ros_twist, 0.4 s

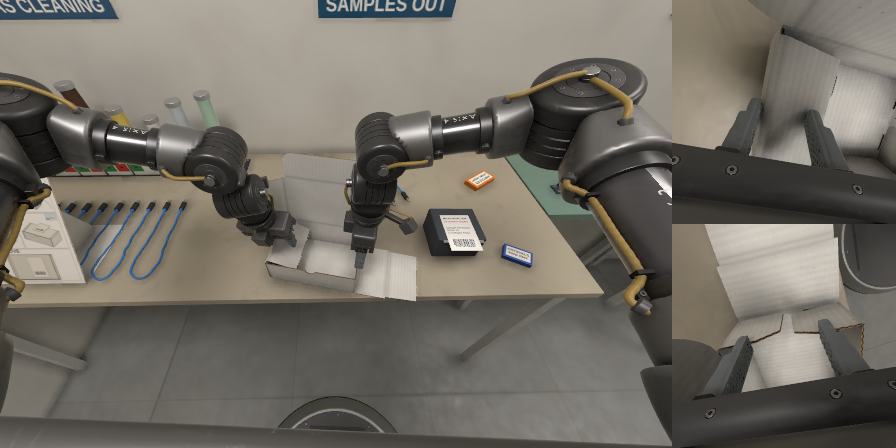R 486 -45 80, 2 3 -100, -99 14 -1, 68. L 511 149 73, 26 -16 -95, -17 -98 12, 45. Base. Head 2 49. Camera 124 2 591, 65 2 -76, 4 -100 0

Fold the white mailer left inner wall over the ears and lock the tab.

right_twist: {linear: {x: 0.000, y: 0.000, z: 0.000}, angular: {x: 0.00, y: 0.00, z: 0.00}}
right_gripper: {position: 0.070}
left_twist: {linear: {x: 0.069, y: 0.010, z: -0.080}, angular: {x: 0.07, y: -0.47, z: 0.01}}
left_gripper: {position: 0.045}
cmd_vel: {linear: {x: 0.000, y: 0.000}, angular: {z: 0.000}}
head: {pan: 0.00, tilt: 0.00}
